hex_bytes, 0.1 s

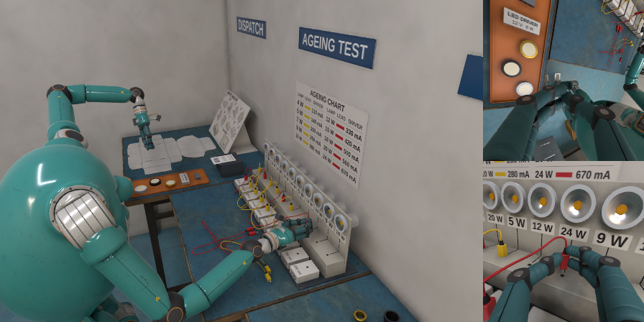R 198 725 943, 81 1 58, 58 -18 -80, 5, tips 0 -10 144, 12 12 145, -12 13 147. L -426 593 1351, 24 86 -45, 41 -51 -75, 0, tips 0 5 144, 12 -3 146, -12 -3 146. Base. Camera 824, -2 45 89, 100 3 0

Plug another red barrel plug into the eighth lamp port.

7DD7FD806800800800FFF800800800800800800800800800800800800800800800FEF800800800800800800800800800800800800
